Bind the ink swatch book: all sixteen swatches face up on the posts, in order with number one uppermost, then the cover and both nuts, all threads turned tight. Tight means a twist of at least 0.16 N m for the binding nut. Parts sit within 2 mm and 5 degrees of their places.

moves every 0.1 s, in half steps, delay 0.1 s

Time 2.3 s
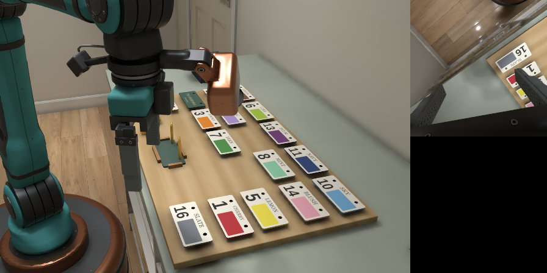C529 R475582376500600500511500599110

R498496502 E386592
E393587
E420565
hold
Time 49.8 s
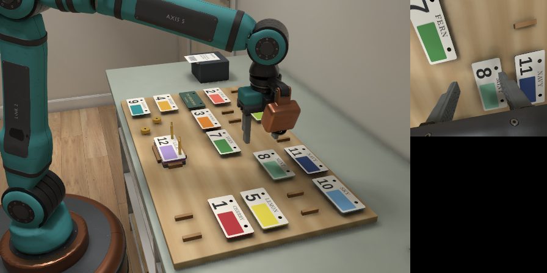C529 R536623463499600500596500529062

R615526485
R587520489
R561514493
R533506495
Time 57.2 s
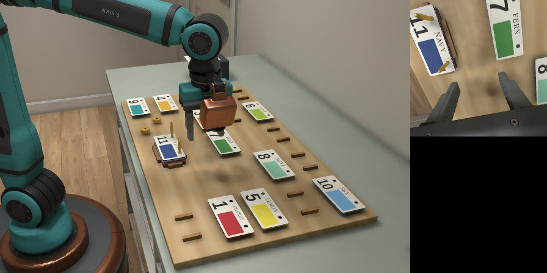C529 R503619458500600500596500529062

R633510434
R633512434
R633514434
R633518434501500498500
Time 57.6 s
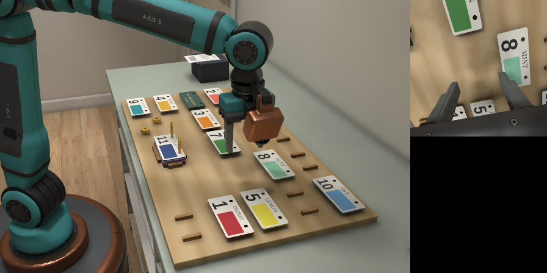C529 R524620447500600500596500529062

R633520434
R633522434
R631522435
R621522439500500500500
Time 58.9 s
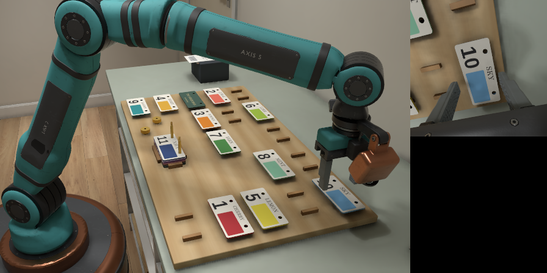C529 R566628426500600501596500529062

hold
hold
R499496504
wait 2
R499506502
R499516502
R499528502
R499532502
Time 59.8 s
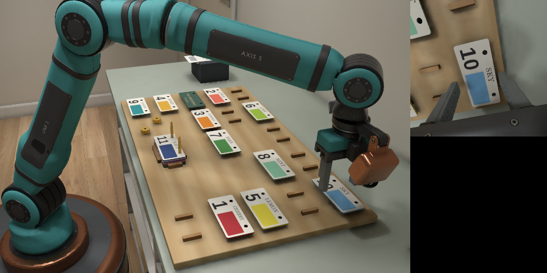C529 R566630426500600501596500529062

R499526502
R499518502
hold
hold
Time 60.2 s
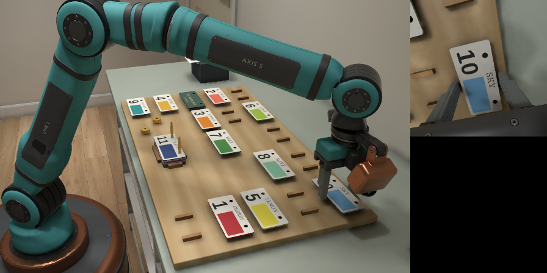C529 R566634426500600501596500529062

hold
R499496502498500499482
hold
hold
hold
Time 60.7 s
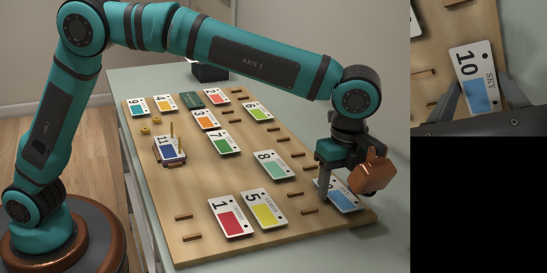C529 R567635426500600500596500529062

hold
hold
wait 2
R498484501
R494466505
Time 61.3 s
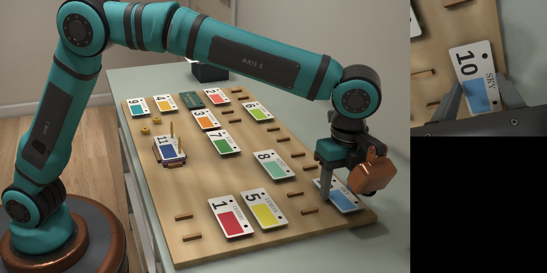C529 R567634426500600500596500529054

R475442513
R450428527
R418426542
R394434553
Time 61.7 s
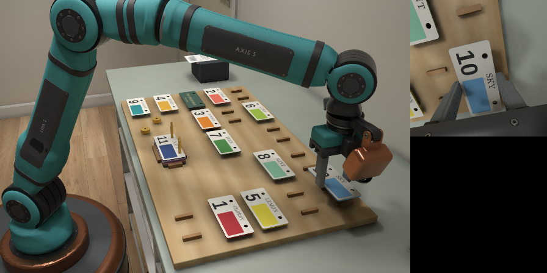C529 R561625429500600500596500529054

R377450561
R369464565
R365476565
R364484567
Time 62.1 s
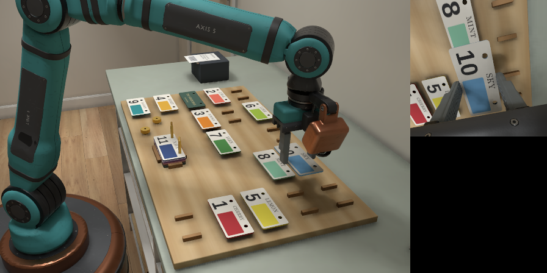C529 R541618439500600500596500529054

R364490567
R364496567
R365498568
R365498568
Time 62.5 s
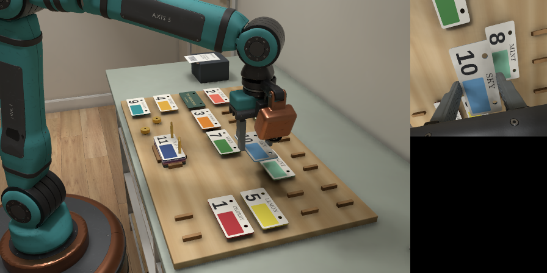C529 R522617448500600500596500529054

R364498567
R363498567
R363498567
R365498566
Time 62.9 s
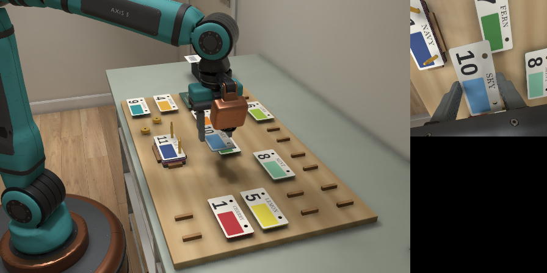C529 R497617461500600500596500529054

R374500562
R387500555
R411500544
R436498531
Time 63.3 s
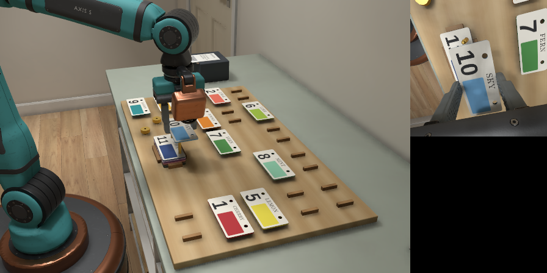C529 R479618470500600499596500529054

hold
R483498507
hold
hold
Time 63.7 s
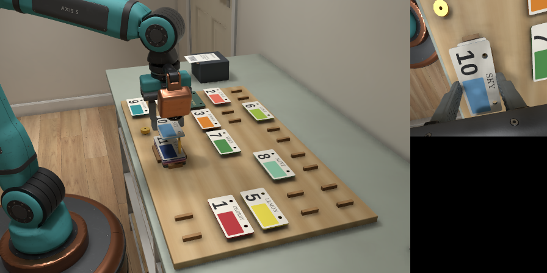C529 R474618472500600500596500529054

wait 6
R500502500
R501508498
R501518498
R498524499
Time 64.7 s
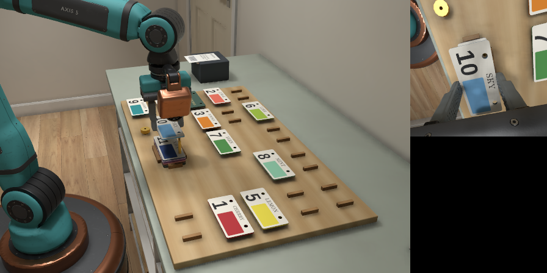C529 R475619472500600500596500529054

R498530501
R498534501
R498540499
R498542499
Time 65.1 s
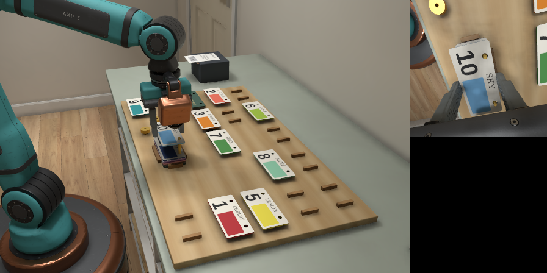C529 R474624472500600500596500529054

R498538499
R498530501500502500510
R498518501500502500508
hold
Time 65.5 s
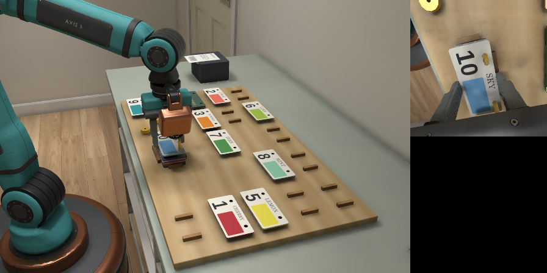C529 R474630472500600500596500529064

hold
hold
hold
R498484499
R498468501
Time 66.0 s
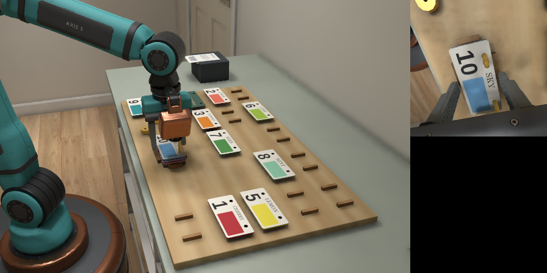C529 R474630472500600500596500528062

R496440507
R491424516
R480434540
R471456564
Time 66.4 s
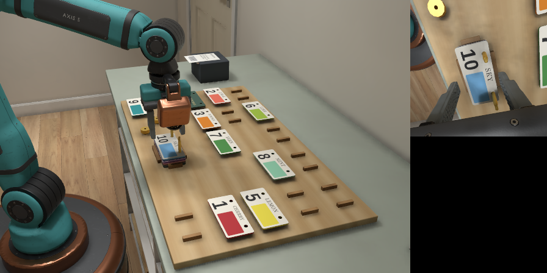C529 R473620474500600500596500528062

R457482596502498501500
R447496616
R440506630
R439512634
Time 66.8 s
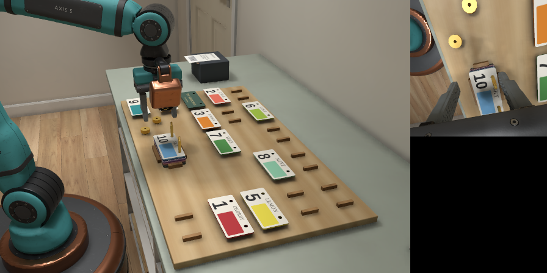C529 R467619488500600500596500529062

R438518636
R438520636
R438524636
R438528634
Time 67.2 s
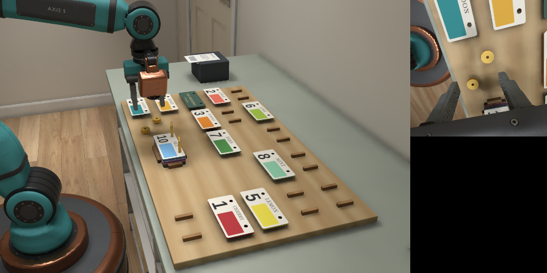C529 R458621509500600500596500529062

R443530627
R448530614
R460524588
R471516562
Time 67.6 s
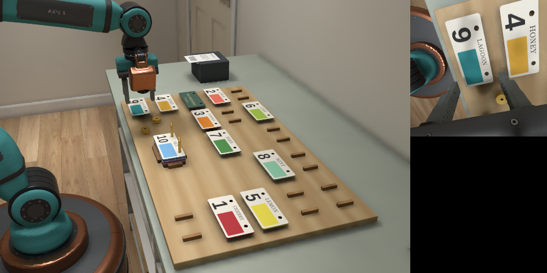C529 R448627531500600500596500529062

R483510536
hold
hold
hold
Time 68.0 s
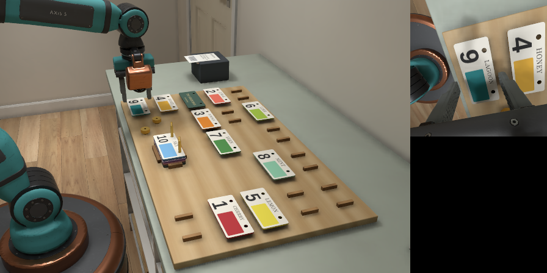C529 R446628535500600500596500529062

hold
R499508502
R499518502
R499528504
R499532502
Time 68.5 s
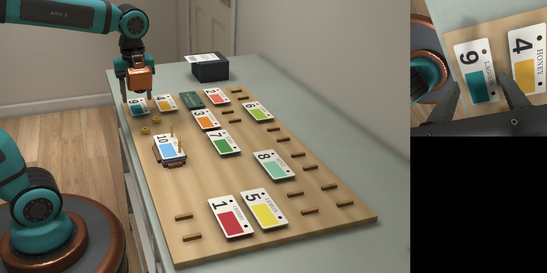C529 R446629536500600501596500529062

R498528501
R498520501
hold
hold
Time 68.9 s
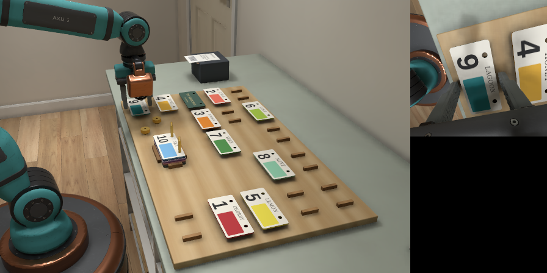C529 R446634536500600501596500529062

hold
R498498499498500499482
hold
hold
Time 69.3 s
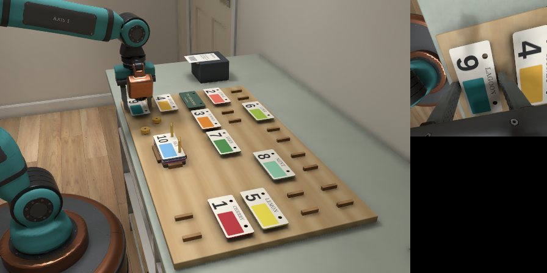C529 R446635536500600500596500529054

hold
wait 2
R498488499
R501472498
R507450483
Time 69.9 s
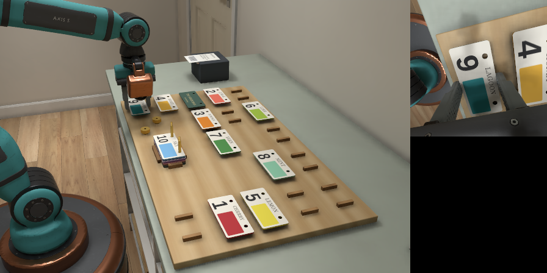C529 R446634536500600500596500529054

R516434463
R527430433
R539436407
R547450389
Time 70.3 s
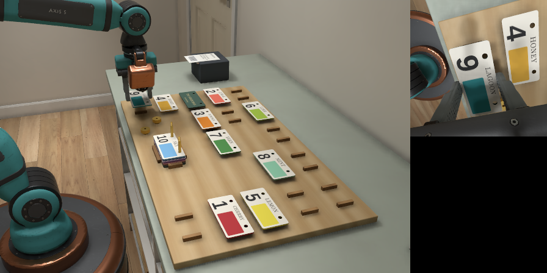C529 R450623527500600500596500529054

R551462380
R553474376
R553482374499500498500
R554490372
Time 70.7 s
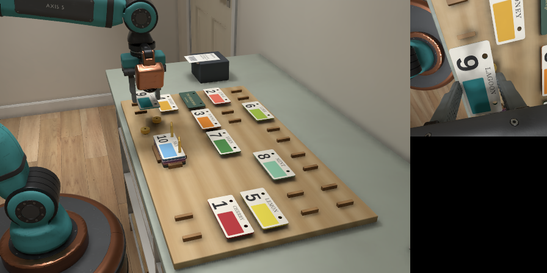C529 R458618511500600501596500529054

R554494370
R554498370498500499500
R554502372
R549502381
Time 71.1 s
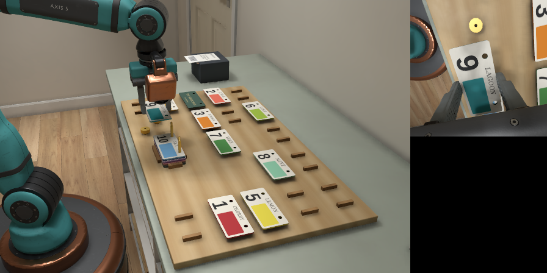C529 R467617490500600501596499529054

R542502396
R531502420
R521502446
R511500470
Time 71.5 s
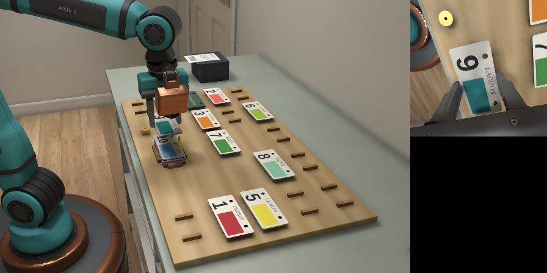C529 R474618473500600501596500529054

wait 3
R498498499
hold
R498500499
R499504502
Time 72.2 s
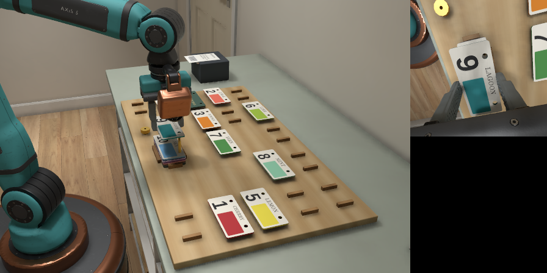C529 R474618472500600500596500529054

R499512502
R498520501
R498526501
R498530501
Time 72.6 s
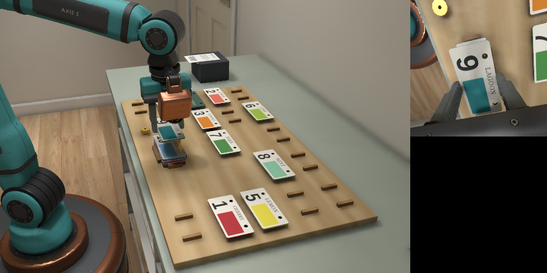C529 R475620472500600500596500529054

R500534500
R498540499
R498538499
R498532499
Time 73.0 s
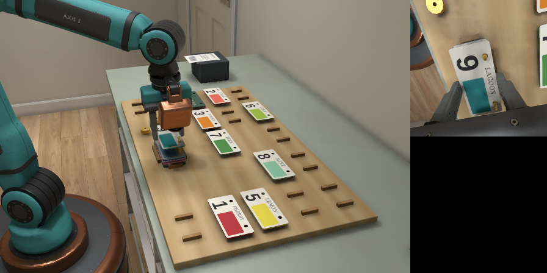C529 R475625472500600500596500529054

R498522501500500500510
R498512501500500500508
hold
hold
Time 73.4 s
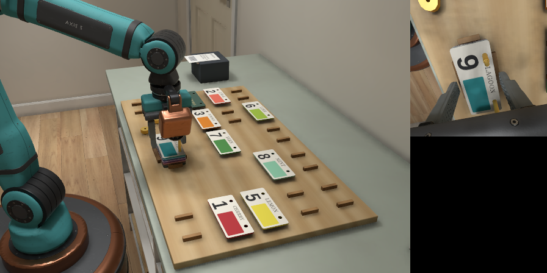C529 R474630472500600501596500529062

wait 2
R500484500
R502466499
R518442495
R541426488
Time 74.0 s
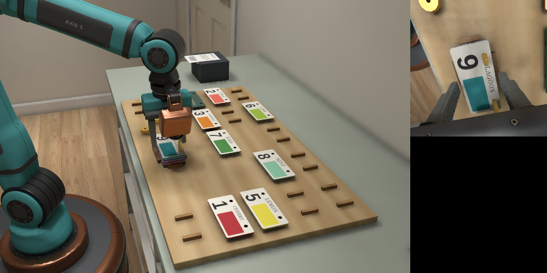C529 R475628472500600500596500529062

R575434479
R607452470
R628478464
R640496461
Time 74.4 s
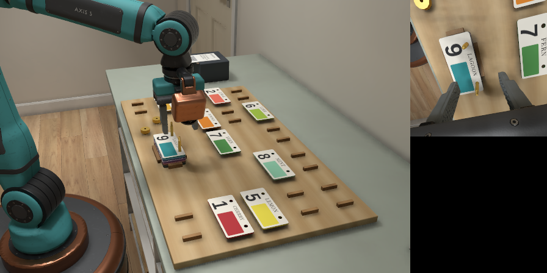C529 R484618469500600500596500529062

R642512460
R641520462
R640530461
R637534463
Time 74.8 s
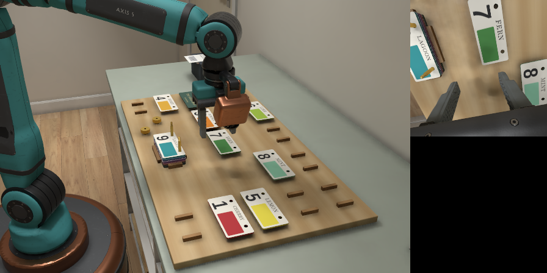C529 R510619462499600501596500529062

R628538464
R614538468
R587532476
R559522485499500498500
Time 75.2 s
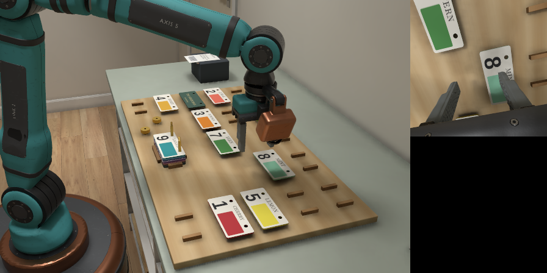C529 R531626456499600501596500529062

R531512493
hold
hold
hold
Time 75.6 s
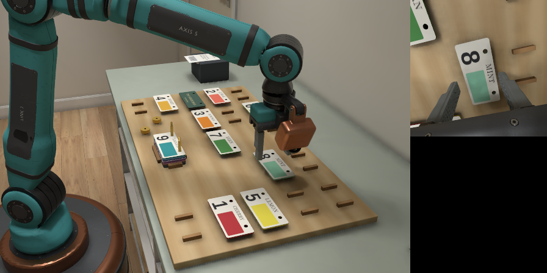C529 R537628455500600500596500529062

hold
R499506502
R499516502
R499528502
R499532502
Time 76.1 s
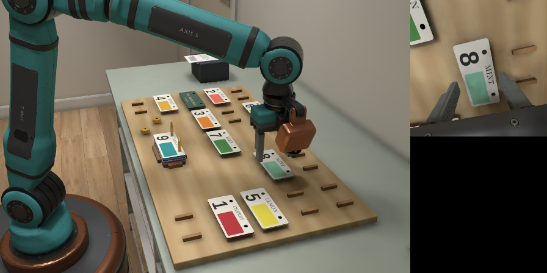C529 R537631455500600500596500529062

R500526500
R499518502
hold
hold
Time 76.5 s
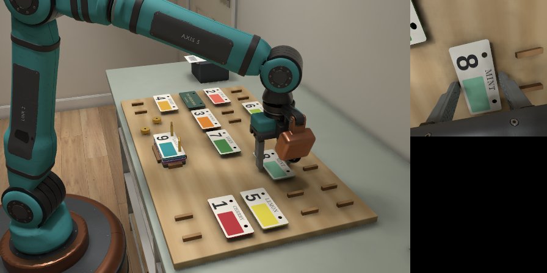C529 R537634455500600500596500529062

hold
R498498499500500500482
hold
hold
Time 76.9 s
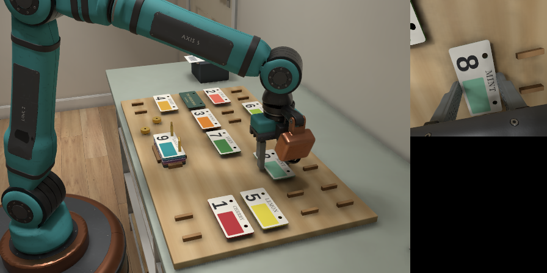C529 R537635455500600500596500529054

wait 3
R498484501
R495468503
R475444507
R450430514
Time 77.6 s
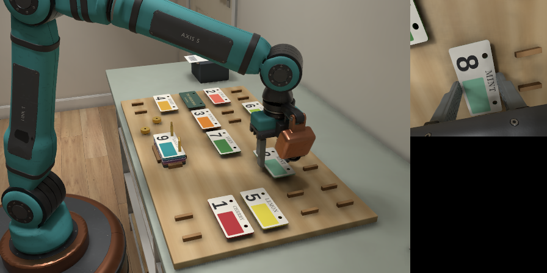C529 R536631455500600500596500529054

R416426522
R391436529
R370450535499500502500
R363462537
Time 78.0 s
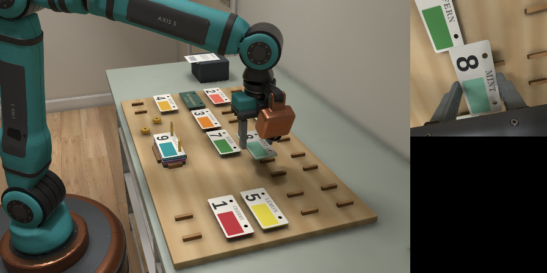C529 R521621459501600500596499529054

R359476538
R359484538
R357492538
R359496538
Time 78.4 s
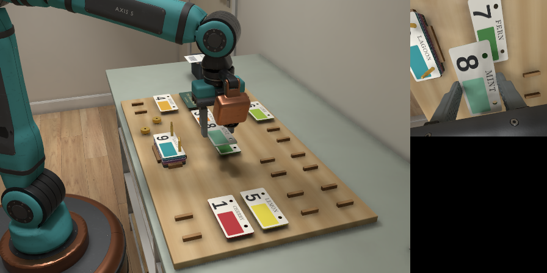C529 R501618464500600500596500529054

R366498534
R381500533
R409500524
R436500518
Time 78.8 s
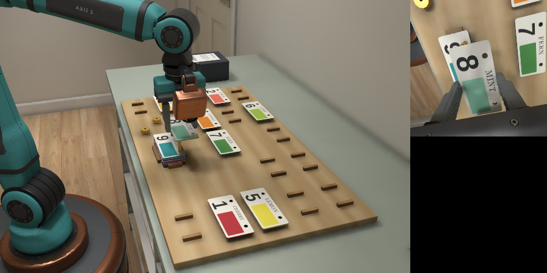C529 R479618470500600500596500529054

R464500510
hold
hold
hold
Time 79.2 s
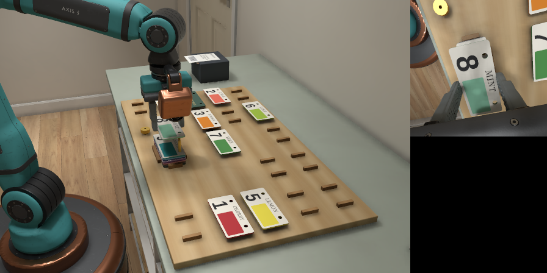C529 R475618472500600500596500529054

hold
R498502501
R498506501
R498514501
R498522499
R498528499
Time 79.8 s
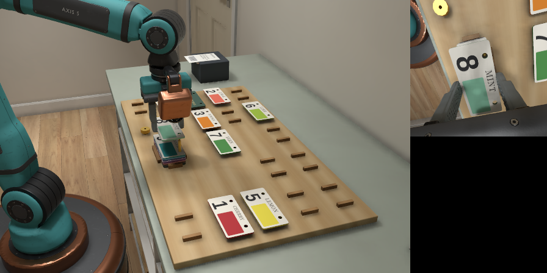C529 R474620472500600500596500529054

R498530499
R498534499
R498536501
R498532501
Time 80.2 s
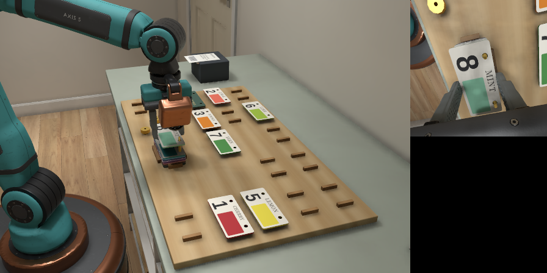C529 R474624472500600500596500529054

R499524502500500500510
R498514499500500500508
hold
R498502499
